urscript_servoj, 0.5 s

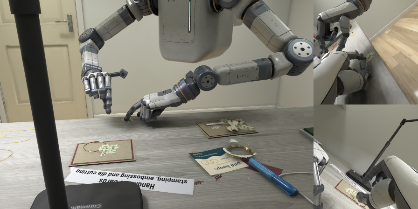R joints 46 42 -79 94 -144 -14 -161, 472 31 70, 40 65 -65, 34 55 76, 8, tips 15 30 125, 15 64 125, 7 43 74, -10 40 66, -22 39 59. L joints 8 53 -43 118 48 -27 -6, 370 76 -15, 20 -27 -94, -61 72 -33, 0, tips 33 -78 95, 28 -111 121, 6 -41 64, -10 -38 59, -22 -37 55. Torso joints 509. Camera 904 551 296, -73 -60 -32, -63 78 -2
servoj([0.7978, 0.7318, -1.3830, 1.6405, -2.5095, -0.2440, -2.8167]) # right
rq_move(233) # right
set_thumb([0.015, 0.030, 0.125]) # right
set_index([0.015, 0.064, 0.125]) # right
set_middle([0.007, 0.043, 0.074]) # right
set_ring([-0.010, 0.040, 0.066]) # right
set_little([-0.022, 0.039, 0.059]) # right
servoj([0.1321, 0.9301, -0.7555, 2.0508, 0.8431, -0.4633, -0.1051]) # left
rq_move(255) # left
set_thumb([0.033, -0.078, 0.095]) # left
set_index([0.028, -0.111, 0.121]) # left
set_middle([0.006, -0.041, 0.064]) # left
set_ring([-0.010, -0.038, 0.059]) # left
set_little([-0.022, -0.037, 0.055]) # left
set_torso([0.509])

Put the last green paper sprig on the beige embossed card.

servoj([0.4528, 0.8794, -1.3422, 1.6010, -2.5506, -0.8720, -2.9835]) # right
set_thumb([0.015, 0.030, 0.124]) # right
set_index([0.015, 0.063, 0.125]) # right
set_middle([0.007, 0.044, 0.074]) # right
set_little([-0.022, 0.039, 0.060]) # right
servoj([0.0993, 0.8224, -0.7441, 2.0731, 0.6891, -0.5635, -0.0380]) # left
set_index([0.030, -0.102, 0.124]) # left
set_little([-0.022, -0.038, 0.055]) # left
